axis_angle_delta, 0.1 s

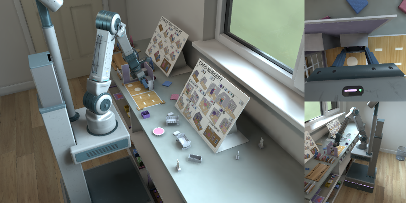R 394 252 759, 33 1 -94, 2 -100 0, 55. Base. Camera -110 -1229 1710, 29 77 -57, 92 -38 -5

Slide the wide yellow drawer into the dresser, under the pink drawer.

position: 0.2 0.0 0.0; rotation: -0.07 1.00 0.01 0.5; gripper: 5.2
base: 0.0 0.0 0.0
